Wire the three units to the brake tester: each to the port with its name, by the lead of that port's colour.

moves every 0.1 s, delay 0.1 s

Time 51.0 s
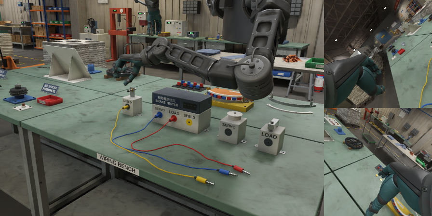C517 R485513668493600496525505597096t515488623i521606624m504606625r487607622e553435696 L464552527452587507576546455033t515477624i524429625m506429625r490460566e567531450

B480482579
B481484575
B482486571
B483488566
B484490561
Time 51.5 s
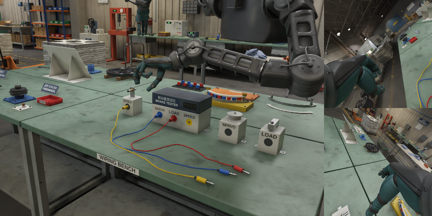C517 R470513646494600494498505600096t515488623i521606624m504606625r487607622e528435691 L488552504452587494586546476033t515477624i524429625m506429625r490460566e608531458

B486493556
B488494551
B489495545
B490496539
B492497533
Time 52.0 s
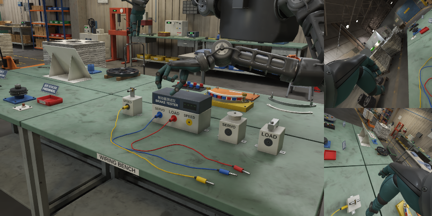C517 R465513627495600493480505598096t515488623i521606624m504606625r487607622e513436682 L508552491454587485589546492033t515477624i524429625m506429625r490460566e636531468

B494498527
B496499520
B497499513
B499499506
hold
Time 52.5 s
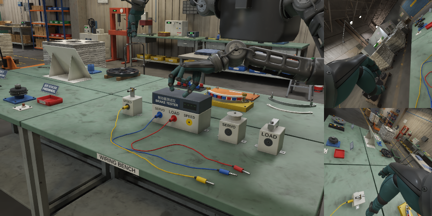C517 R464513618495600493473506596096t515488623i521606624m504606625r487607622e507436676 L517552486455587481589546499033t515477624i524429625m506429625r490460566e648531474

hold
hold
hold
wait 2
R500501500 L500501500
R500507500e500507500 L500507500e500507500
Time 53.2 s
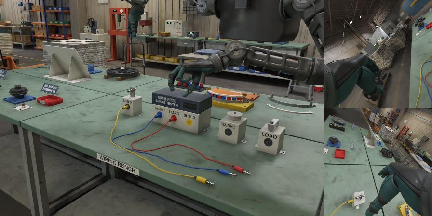C517 R464513618495600493473506596096t515488623i521606624m504606625r487607622e506436676 L517552486455587481589546499033t515477624i524429625m506429625r490460566e648531474

R500515500e500515500 L500515500e500515500
R500522500e500522500 L500522500e500522500
R500522500e500523500 L500522500e500523500
R500518500e501519500 L500518500e500519499
R500509500e501510500 L500509500e500510499
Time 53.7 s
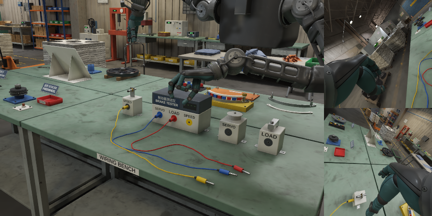C517 R464521618496600493473506596096t515488623i521606624m504606625r487607622e506443676 L517560486455587481589546499033t515477624i524429625m506429625r490460566e648538474

hold
hold
hold
hold
hold
L506506500497507498500
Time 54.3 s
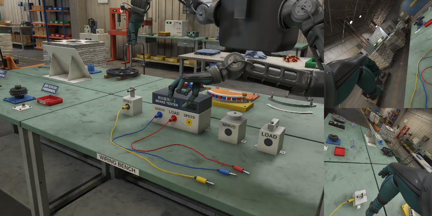C517 R464523618495600493473506596096t515488623i521606624m504606625r487607622e506445676 L517562486455587481589546499033t515477624i524429625m506429625r490460566e648541474

L513512499492515495500
L520519497488524493500
L524523497485530491500
L526525496485532491500
L526524495485531491500
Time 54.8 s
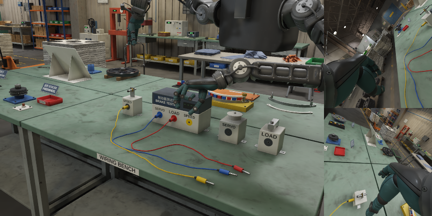C517 R464523618495600493473506596096t515488623i521606624m504606625r487607622e506446676 L524569486457588481587535467033t515477624i524429625m506429625r490460566e653527465

L525523495486529491500
L523522496486528491500
L524522497486529491500
L525524499485532491500
L527525498485534490500
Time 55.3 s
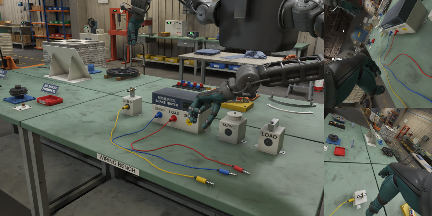C517 R464523618495600493473506596096t515488623i521606624m504606625r487607622e506446676 L537580483461590480562509422033t515477624i524429625m506429625r490460566e653512459

L527526497486534489500
L526525496487534488500e486500498
L526526496487535488500e483500498
L526525497487535488500e482501498
L527526497487534488500e482503499
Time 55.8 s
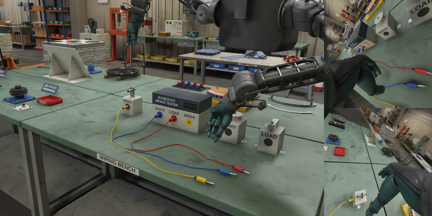C517 R464523618495600493473506596096t515488623i521606624m504606625r487607622e506445676 L550593482465592481507482402033t515477624i524429625m506429625r490460566e648512458

L527526497487534487500
L527526496488534487500
L525524497488532488500
L522521497490527490500
L516515498492521492500
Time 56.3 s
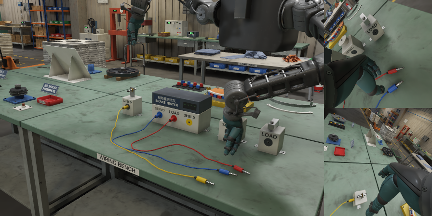C517 R464523618495600493473506596096t515488623i521606624m504606625r487607622e506446676 L564606480473594479447467422033t515477624i524429625m506429625r490460566e640514458

L510510499495513495500
L505505500497507497500
L503503500499503499500
hold
hold
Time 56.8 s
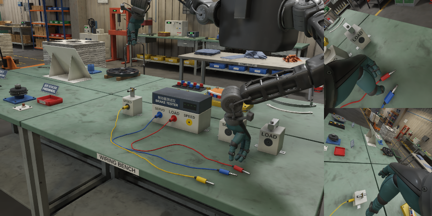C517 R464523618495600493473506596096t515488623i521606624m504606625r487607622e506446676 L569611479475594478428467439033t515477624i524429625m506429625r490460566e636516459

hold
L500502500503500495500t500496500i500504500m500504500
L500504500506499489500
L499505499509499486500i500501500m500501500
L499506499511499485500t501488497i499505499m500505498r500500499e472507506
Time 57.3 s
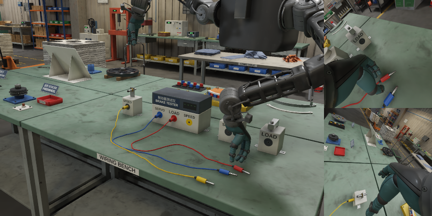C517 R464523618495600493473506596096t515488623i521606624m504606625r487607622e506446676 L570612479482597481426474438028t515475624i524432625m506432625r490460566e633517459

L500507499511499485500t500495499i500502500m500502500r500499500
L499508500509499486500t501488497i499507499m500506499r500499498
L499511501t499506501i500499500m500499501r500500501
L500513501502500497500i500498501
L501512499t499508502
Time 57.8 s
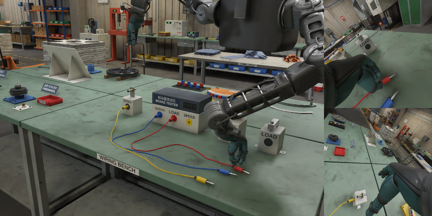C517 R464523618495600493473506596096t515488623i521606624m504606625r487607622e506445676 L570615480504600497425501434013t516465622i523437624m506436624r490459565e621521463

L501509499
hold
hold
hold
L500501500t500495500i500506499m500504500
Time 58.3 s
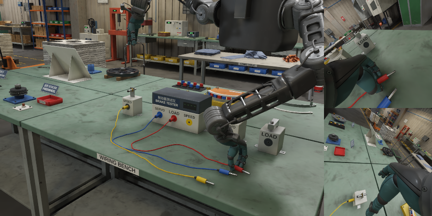C517 R464523618495600493473506596096t515488623i521606624m504606625r487607622e506445676 L571619480505600497424502435024t515473624i523433626m506434625r490460566e620523464

hold
Lt500495500i500506500m500504500
Lt500495500i500504500m500504500
Lt500495500i500504500m500504500
Lt500494500i500501500m500504501
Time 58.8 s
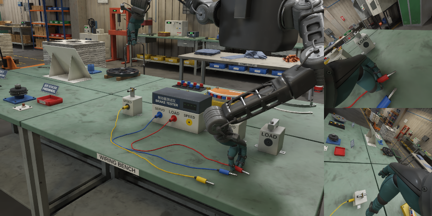C517 R464523618495600493473506596096t515488623i521606624m504606625r487607622e506445676 L571619480504600497424501435014t515469625i524440626m506439625r490460566e620523464

Lt500499499m500504500
L501502501m500505500
Lm500506500
Lt501492498i500503499m500501499
Lt501483496i499507498m500503498r500500498
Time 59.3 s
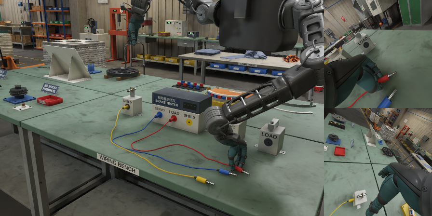C517 R464523618495600493473506596096t515488623i521606624m504606625r487607622e506445676 L571619480505600497424502435012t515469625i524440626m506445626r490460566e620523464

Lt502476493i498510497m500506496r500500497
Lt502477492i498511496m500509495
Lr500500497
Lt502478491i498512495m499510495r500500497
L500501501500499500500i498512496
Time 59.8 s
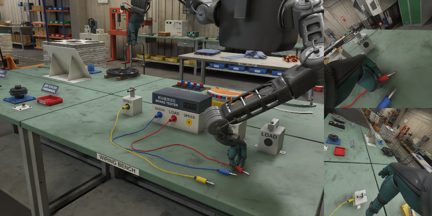C517 R464523618495600493473506596096t515488623i521606624m504606625r487607622e506445676 L571619480504600497424501435008t515465624i524441626m507444625r490460562e620523464

L500499501499497501500r500500497
L501496501499492502500
L501491500498487503500t502478492r500499497
L502487500497482505500
L502484500496477507500
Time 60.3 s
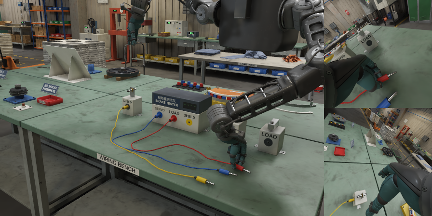C517 R464523618495600493473506596096t515488623i521606624m504606625r487607622e506445676 L571617480502600495434498425008t515465624i524441626m506444625r490459558e624522463

L506484502497473509500r500499498e541486490
L509484503499471510500e546484492
L512485504500471511500
L514486505500472511500
L516488506500473511500
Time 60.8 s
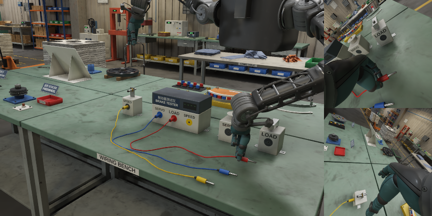C517 R464523618495600493473506596096t515488623i521606624m504606625r487607622e506445676 L574609481490599489476487404008t515465624i524441626m506444625r490458556e644516459

L516489506500473511500
L516490505500472512500
L516492506500472512500
L516495506502472508500
L514498505507473501500
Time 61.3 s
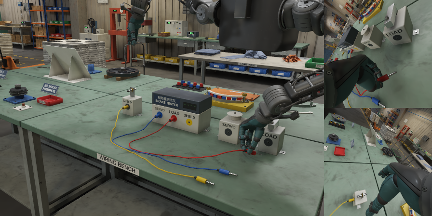C517 R464523618496600493473506596096t515488623i521606624m504606625r487607622e506445676 L582604484479596480527486405008t515465624i524441626m506444625r490458556e668508462

L512501504511474496500
L512504503512474493500
L514506504513474493500
L514507504513474493500
L513508503512476493500
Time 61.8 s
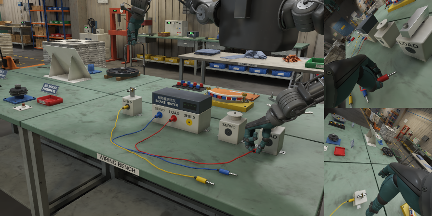C517 R464523618495600493473506596096t515488623i521606624m504606625r487607622e506445676 L589605486494599492567498425008t515465624i524441626m506444625r490458556e677504465

L510507503509480494500
L508505502507485496500
L505503501505490497500
L503502500
R500500500
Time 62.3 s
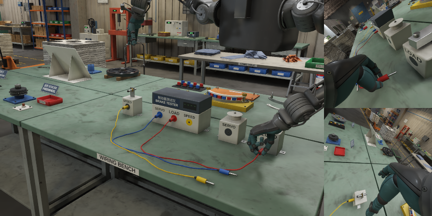C517 R464523618495600493473506596096t515488623i521606624m504606625r487607622e506445676 L594608488503600505585500447008t515465624i524441626m506444625r490458556e679503466

L500500500500500500500
hold
L500500500
L501500501
L503500505500499500500
L506500510
L509500515
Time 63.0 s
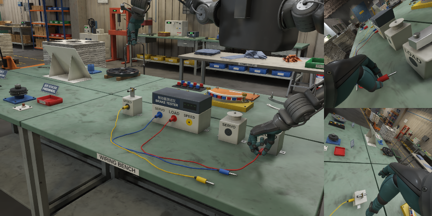C517 R464523618495600493473506596096t515488623i521606624m504606625r487607622e506445676 L594608488503600505585500448008t515465624i524441626m506444625r490458556e680503466

L511500517501499500500
L511500517501498499500
L510500516
L508500515
L508500512
